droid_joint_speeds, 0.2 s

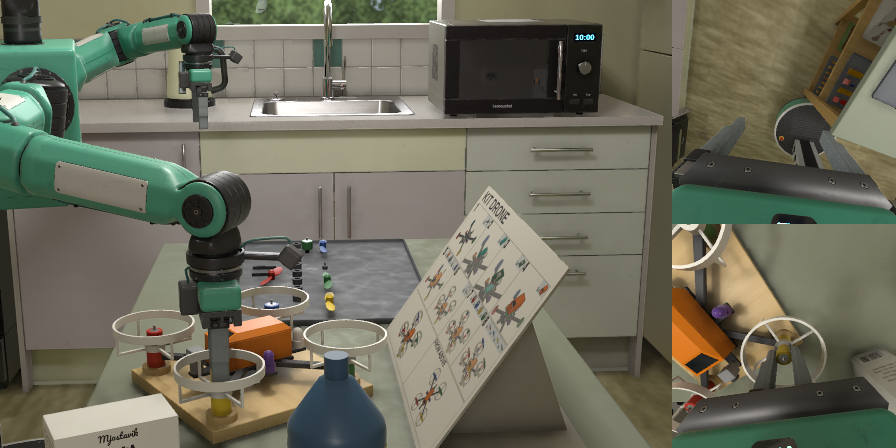R joints 81 102 -91 67 -85 82 -33, 298 -876 875, 0 0 -100, -3 -100 0, 21. L joints 108 65 -91 130 106 -97 66, 417 276 1023, 0 0 -100, 0 -100 0, 110. Torso joints 563. Base. Camera 158 -2013 1341, 24 94 -24, 97 -25 -1

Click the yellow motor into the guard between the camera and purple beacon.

[0.05, -0.05, -0.19, -0.05, 0.06, -0.13, -0.02, 0.93, 0.00, -0.01, 0.00, -0.01, 0.00, 0.00, 0.01, 0.00, -0.001, 0.000, 0.000, 0.00]
